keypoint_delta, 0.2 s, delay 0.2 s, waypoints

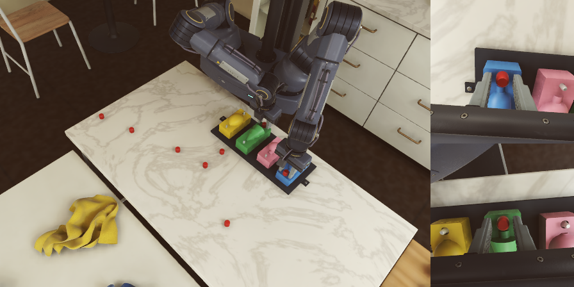R 244 1026 893, 14 98 15, 71 0 -70, 31. L 303 1030 679, 0 100 0, -71 0 70, 31. Base. Camera 1956, 4 79 61, 100 -5 0

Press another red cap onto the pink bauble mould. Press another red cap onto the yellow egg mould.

R491479493494501503503501493 L492477492497500508507501498 B500499500
